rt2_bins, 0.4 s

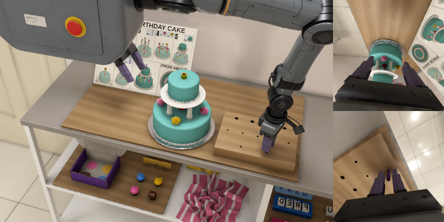R 258 -521 92, 0 0 -100, -94 33 0, 24. L 379 -2 207, -8 -51 -86, 99 -16 1, 80. Base. Camera -750 -444 1054, 73 21 -65, 28 -96 1

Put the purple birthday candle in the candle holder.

0 128 128 127 128 128 128 234 128 128 128 128 128 128 38 128 128 128
